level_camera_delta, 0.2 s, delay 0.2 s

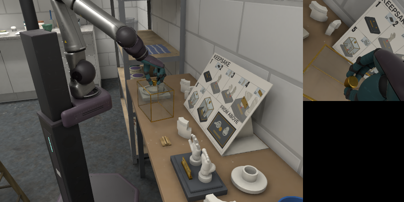R 0 376 941, 0 100 0, 92 0 38, 15, tips 15 32 124, 24 63 125, 5 61 124, -10 41 57, -22 41 52. Base. Camera 562, -2 45 90, 100 3 0

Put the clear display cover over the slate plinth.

R518427448500503501485t502519493i498489496m500492496r500501499l500501499
